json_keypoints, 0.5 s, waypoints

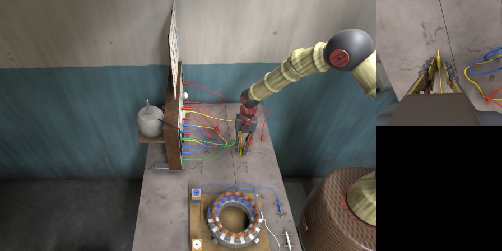R 455 -305 24, 2 18 -98, 99 -13 0, 22. Base. Camera 596 461 984, 10 -68 -73, -99 -11 -3
{"arm": {"points": [452.2, -327.1, 141.8, 434.2, -302.2, 23.9, 476.2, -307.6, 23.9]}, "base": [0.0, 0.0, 0.000]}

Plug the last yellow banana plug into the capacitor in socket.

{"arm": {"points": [451.7, -327.5, 141.0, 445.0, -304.3, 23.1, 465.3, -306.7, 23.2]}, "base": [-0.1, 0.0, 0.000]}
